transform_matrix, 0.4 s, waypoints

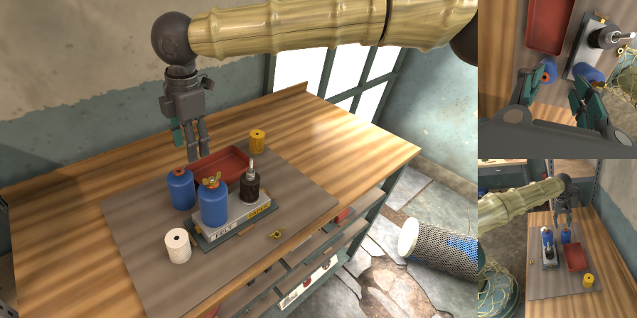R 735 201 219, -1 0 -100, -96 -28 1, 57. Camera 247 270 593, 71 -27 -65, -35 -94 1
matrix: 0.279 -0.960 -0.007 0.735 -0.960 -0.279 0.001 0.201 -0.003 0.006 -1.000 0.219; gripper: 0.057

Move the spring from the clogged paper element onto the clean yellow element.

matrix: 0.279 -0.960 -0.008 0.675 -0.960 -0.279 -0.001 0.074 -0.002 0.008 -1.000 0.214; gripper: 0.044
